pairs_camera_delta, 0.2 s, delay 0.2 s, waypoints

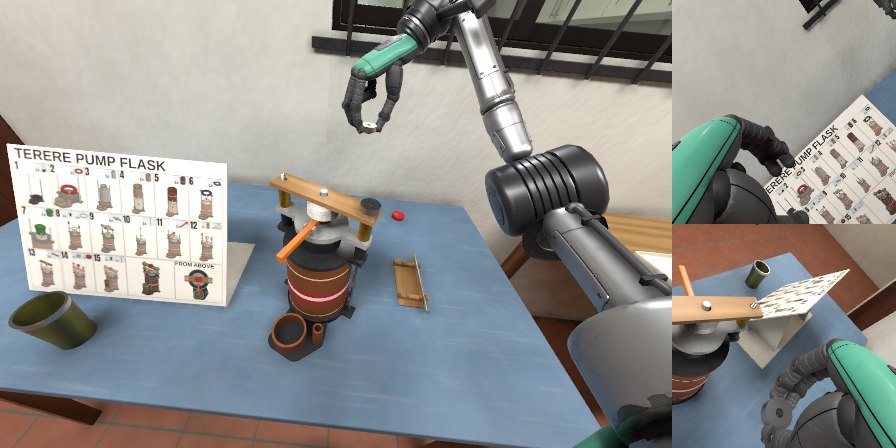R 61 -187 421, -7 77 63, -98 8 -21, 20, tips 16 28 124, 23 64 126, 7 62 125, -11 43 56, -22 42 51. L -455 -91 54, 3 50 86, -30 83 -47, 40, tips 15 -19 124, 24 -74 126, 6 -74 125, -10 -41 66, -21 -39 60. Base. Head -19 27. Camera 470, 8 -76 -64

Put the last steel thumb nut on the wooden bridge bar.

R: position x=-97 y=+44 z=-61 rotation rx=+1.3 ry=-19.5 rz=-16.9 grip=-15 thumb thumb_x=+2 thumb_y=+29 thumb_z=-10 index index_x=-2 index_y=-16 index_z=-6 middle middle_x=-1 middle_y=-13 middle_z=-6 ring ring_x=+1 ring_y=+0 ring_z=+0 little little_x=+1 little_y=-1 little_z=+1 | L: position x=+0 y=+1 z=+1 rotation rx=+0.0 ry=+0.1 rz=+0.0 thumb thumb_x=+0 thumb_y=+0 thumb_z=+0 index index_x=+0 index_y=+0 index_z=+0 middle middle_x=+0 middle_y=+0 middle_z=+0 ring ring_x=+0 ring_y=+0 ring_z=+0 little little_x=+0 little_y=+0 little_z=+0 | base forward=+0 left=+0 turn_left=+0.0 | head pan=+0.4 tilt=+0.2
